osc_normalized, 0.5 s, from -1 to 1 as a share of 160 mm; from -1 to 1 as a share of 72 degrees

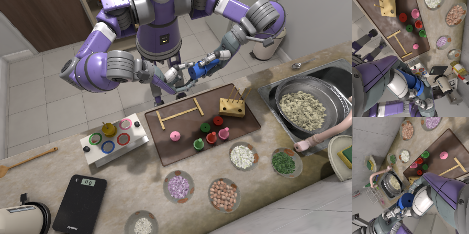R 466 -31 398, -17 99 1, 34 7 -94, 41, tips 17 17 124, 23 73 125, 5 73 125, -10 42 56. L 460 4 400, 14 -99 -5, 15 -3 99, 32, tips 15 -24 123, 26 -70 125, 8 -71 125, -10 -43 56. Base. Camera 806 -199 855, -42 13 -90, 34 94 -2

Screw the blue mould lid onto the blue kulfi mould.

[-0.004, 0.006, -0.003, -0.020, 0.117, 0.003, 0.46, 0.000, 0.000, 0.000, 0.000, 0.000, 0.000, 0.000, 0.000, 0.000, 0.000, 0.000, 0.000, 0.003, 0.000, -0.001, 0.045, -0.234, -0.002, 0.65, 0.006, -0.003, -0.003, 0.000, 0.000, 0.000, 0.000, 0.000, 0.000, 0.000, 0.000, 0.000, 0.000, 0.000, 0.000]
